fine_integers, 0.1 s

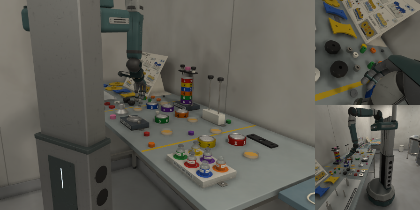R 513 120 59, 0 8 -100, 99 11 1, 30, tips 15 24 125, 24 69 125, 7 69 125. Base. Camera -742 -731 444, 83 48 -27, 51 -86 1
51290,11962,5940,-20552,-23038,-894,2960,1526,2446,12476,2411,6887,12486,683,6925,12508,0,0,0

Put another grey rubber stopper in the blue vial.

51281,12043,5783,-20558,-23037,-972,2983,1509,2445,12471,2408,6892,12484,680,6930,12504,6,0,3
